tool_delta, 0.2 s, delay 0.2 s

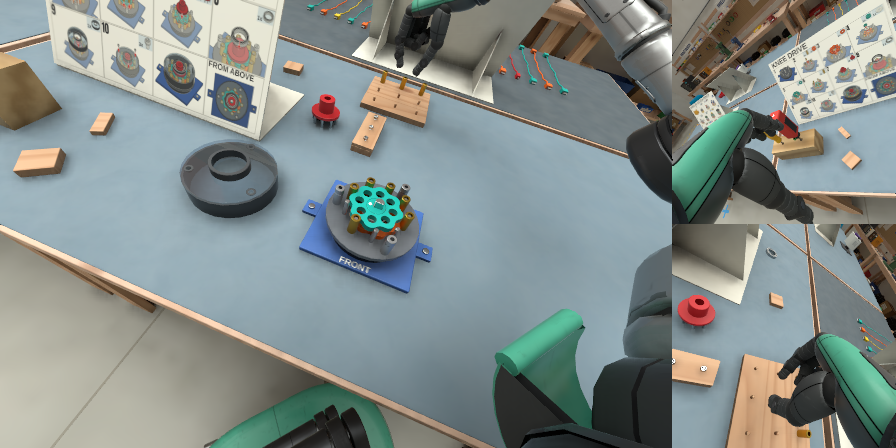R 179 186 542, -1 100 -1, -79 0 61, 12, tips 15 28 125, 16 65 126, 6 44 74, -10 40 66, -21 39 60. L -391 -29 146, -2 98 18, 7 18 -98, 96, tips 15 12 123, 21 -106 124, 4 -106 125, -13 -107 122, -28 -104 102. Base. Head -26 35. Camera 1085, 13 80 58, 99 -16 0

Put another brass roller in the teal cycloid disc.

R417528522500499555500t500500500i500500500m500500500r500500500l500500500 L500500500t500500500m500500500 B500500500
